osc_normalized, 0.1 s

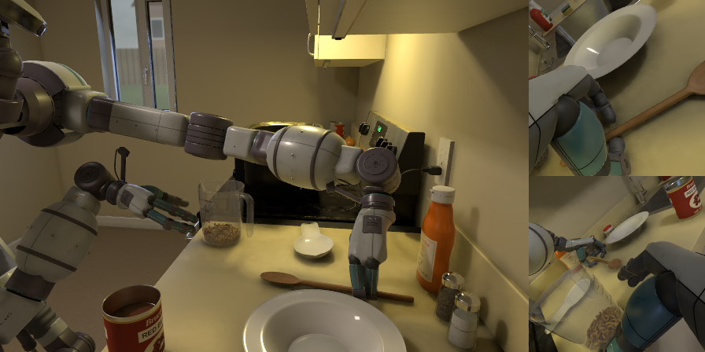R 502 79 76, 82 42 -39, 46 -89 0, 119, tips 21 -14 152, 30 130 154, 6 130 154. L 918 -103 -6, 0 0 -100, 12 99 0, 13, tips 24 -34 133, 26 -82 135, 8 -54 93. Camera 820 -718 393, -14 96 -26, 99 15 0

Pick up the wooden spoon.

[0.000, 0.000, 0.000, 0.000, 0.000, 0.000, -1.00, 0.000, 0.000, 0.000, 0.000, 0.000, 0.000, 0.000, 0.000, 0.000, 0.000, 0.000, 0.000, 0.000, 0.000, 0.000, 0.86, 0.000, 0.000, 0.000, 0.000, 0.000, 0.000, 0.000, 0.000, 0.000]
